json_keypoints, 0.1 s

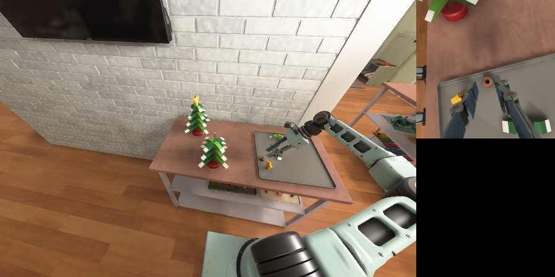R 541 -123 86, 0 55 -84, 100 0 0, 33. Base. Camera 0 147 686, 70 11 -71, 15 -99 0
{"arm": {"points": [541.1, -189.0, 186.3, 514.6, -123.6, 85.7, 567.6, -123.4, 85.8]}, "base": [0.0, 0.0, 0.000]}

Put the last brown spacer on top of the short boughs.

{"arm": {"points": [541.8, -181.7, 165.4, 515.5, -116.4, 64.7, 568.5, -116.2, 64.8]}, "base": [-0.1, 0.2, 0.000]}
